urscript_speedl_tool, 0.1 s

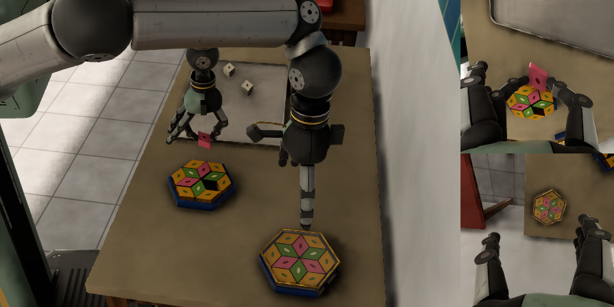R 124 650 664, 0 100 0, -3 0 100, 126, tips 0 -75 145, 23 74 147, 0 74 147, -23 74 147. L -64 863 1075, -1 100 0, 100 1 6, 28, tips 0 24 145, 23 -85 142, 0 -21 146, -23 -89 140. Base. Camera 1741, 0 65 76, 100 0 0

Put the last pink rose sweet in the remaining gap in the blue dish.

speedl(in_tool([0.000, 0.000, 0.000, 0.00, 0.00, 0.00]), a=5) # right
rq_move(0) # right
set_thumb([0.000, 0.000, 0.000]) # right
set_index([0.000, 0.000, 0.000]) # right
set_middle([0.000, 0.000, 0.000]) # right
set_ring([0.000, 0.000, 0.000]) # right
speedl(in_tool([-0.214, 0.011, 0.000, 0.01, 0.01, -0.46]), a=5) # left
rq_move(229) # left
set_thumb([0.000, 0.000, 0.000]) # left
set_index([0.000, 0.000, 0.000]) # left
set_middle([0.000, 0.000, 0.000]) # left
set_ring([0.000, 0.000, 0.000]) # left
set_base([0.000, 0.000, 0.00])
